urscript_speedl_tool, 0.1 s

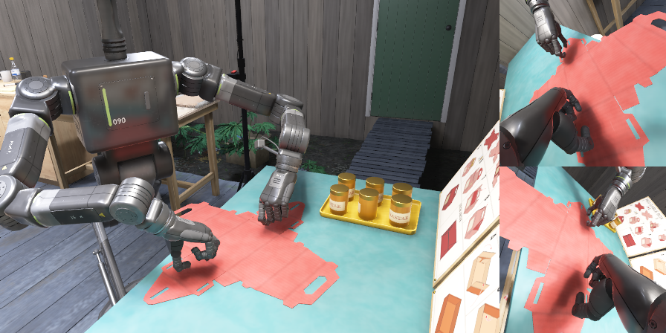R -141 529 673, 10 99 -12, 87 -3 49, 18, tips 17 24 106, 17 70 108, 6 44 75, -10 40 66, -21 39 60. L 41 532 857, 8 99 11, 59 -14 80, 18, tips 17 -24 106, 17 -70 108, 6 -43 74, -10 -40 66, -21 -39 60. Base. Camera 554, -2 40 92, 100 5 0

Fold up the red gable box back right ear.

speedl(in_tool([-0.114, 0.080, 0.033, -0.29, -0.25, -0.58]), a=5) # right
rq_move(206) # right
set_thumb([0.000, 0.000, 0.000]) # right
set_index([0.000, 0.000, 0.000]) # right
set_middle([0.000, 0.000, 0.000]) # right
set_ring([0.000, 0.000, 0.000]) # right
set_little([0.000, 0.000, 0.000]) # right
speedl(in_tool([0.060, -0.097, -0.002, 0.01, -0.03, 0.23]), a=5) # left
rq_move(206) # left
set_thumb([0.000, 0.000, 0.000]) # left
set_index([0.000, 0.000, 0.000]) # left
set_middle([0.000, 0.000, 0.000]) # left
set_ring([0.000, 0.000, 0.000]) # left
set_little([0.000, 0.000, 0.000]) # left
set_base([0.000, 0.000, 0.00])
